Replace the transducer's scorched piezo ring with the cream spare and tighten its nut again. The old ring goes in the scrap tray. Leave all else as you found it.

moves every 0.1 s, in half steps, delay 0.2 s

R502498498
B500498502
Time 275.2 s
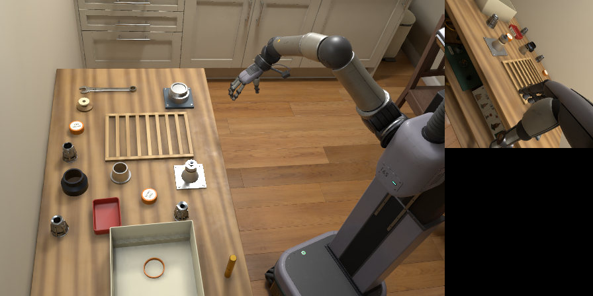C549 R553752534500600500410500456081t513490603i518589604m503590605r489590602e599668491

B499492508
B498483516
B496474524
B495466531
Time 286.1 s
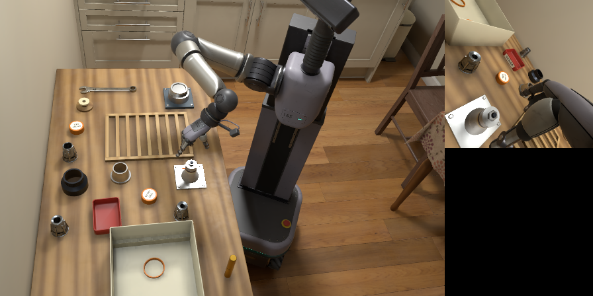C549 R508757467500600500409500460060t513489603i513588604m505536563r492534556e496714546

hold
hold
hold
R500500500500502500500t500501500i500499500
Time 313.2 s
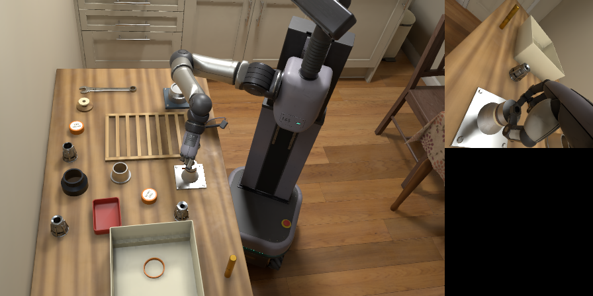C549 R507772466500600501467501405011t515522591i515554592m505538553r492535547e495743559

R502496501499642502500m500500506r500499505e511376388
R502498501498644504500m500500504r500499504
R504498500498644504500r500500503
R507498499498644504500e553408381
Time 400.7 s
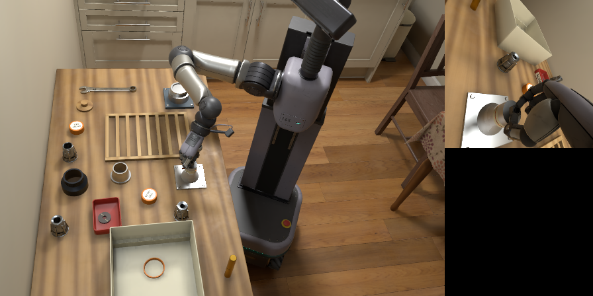C549 R507772466500600500443500418006t515525590i515550592m506537558r492534552e494737556

R502500501502596501500t500505498m500500498r500500498
R504500502502620501500
R504500500499634502500
R504500500499640502500m500501498r499501499
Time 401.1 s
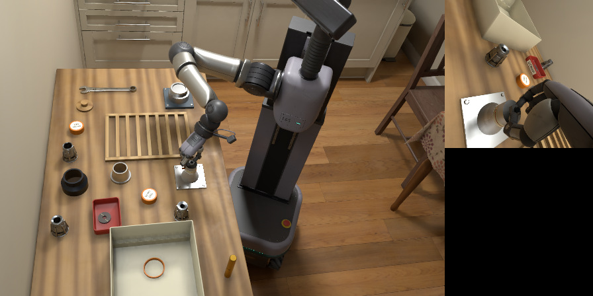C549 R507772466501600501420501440006t515525590i515550592m506537555r492534550e495727550

R504500500499640502500e549424383
R504500500501640503500e565420392
R504500500501642503500r500501499e569430406
R505500498499644502500e564450419
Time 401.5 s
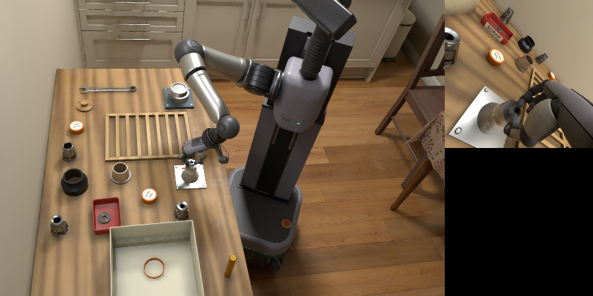C549 R508772467501600501401501516006t514525590i515550592m506538553r491534548e500710530

R505498498499644502500
R504498497499642502500
R504500497499642502500
R504500497499642502500
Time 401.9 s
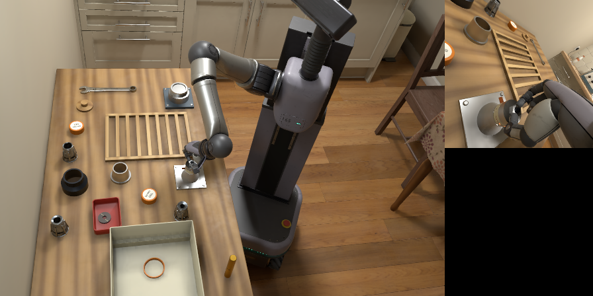C549 R508772467500600501446500584006t514525590i515550592m506538553r491535547e511701515

R503500495499642502500
R502500496500642500500
R500500496500642500500
R500500496500642500500e450532571
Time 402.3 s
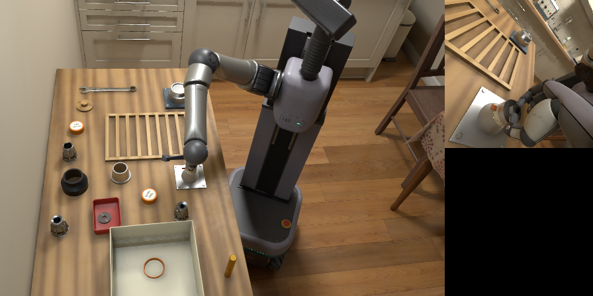C549 R509772466500600500527500596006t514525590i515551592m506538553r491535547e510704512

R499500497500642500500e438554598
R499500497500642500500e439560617
R498500499500642500500
R498500499500642500500e463564630
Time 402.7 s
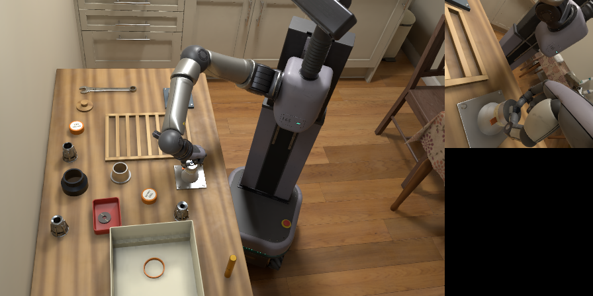C549 R509772466499600500589501545006t515525590i515551592m506538553r491535547e503709522

R498500499500640500500e470594631
R500500500498636499500e477626622
R499500497497626501500
R499498497496602500500
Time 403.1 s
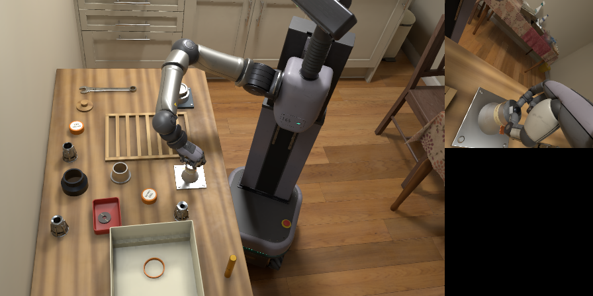C549 R508772466499600502593501464006t514525590i515551592m506538553r491535547e496720543

R501498498496572500500
R501498498497542501500
hold
hold
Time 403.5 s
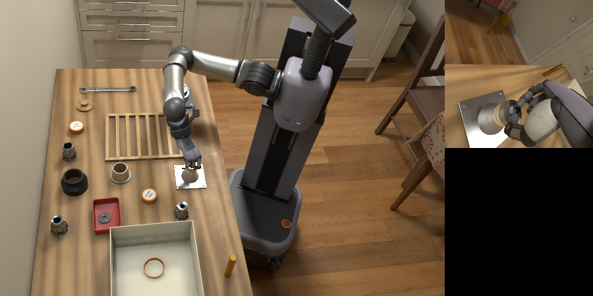C549 R508772465500600501554501416006t514525590i515551592m506538553r491535547e495738556

hold
hold
R503498499500496500500t500504498i501494497r500501500
R503498499500492500500t500501499i500498499
R503498499500482500500t500499500i500501500r500499500
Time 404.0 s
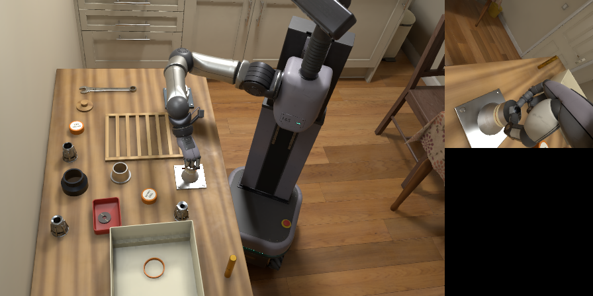C549 R508772465500600500546500411006t514525590i515551592m506538553r491535547e495740557

R503500499500470500500t500497500i500502500r500499500
R503500499500438500500t500496501i500503500e495452468
R503500499500406500500t499495501i499504500
R505500498500380500500t499497500i499507500m500499504r500499504
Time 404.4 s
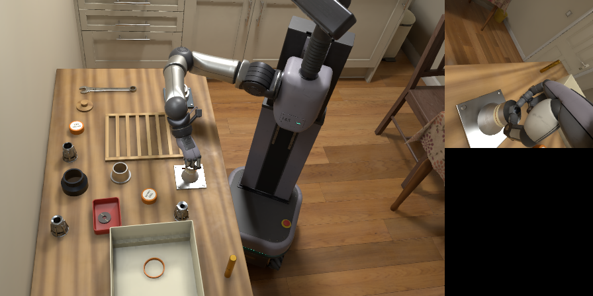C549 R508772465500600500554500416008t515524590i515552592m506538553r491535547e495738557

R506498497500366500500i499507499m500500505
R508498498498360499500i500504499m500500505r500499505
R507496499499358497500i500501500m500500505r500500504
R506498501499358497500i500499500m500499504r500500504
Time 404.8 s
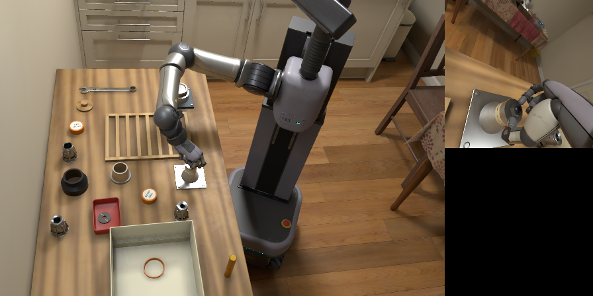C549 R508772466499600501593501463016t514519591i514559592m506537556r491534550e494725544

R505498503499358497500m500499503
R505498503501358498500
R504498502500358500500
R504498502500358500500e535466444
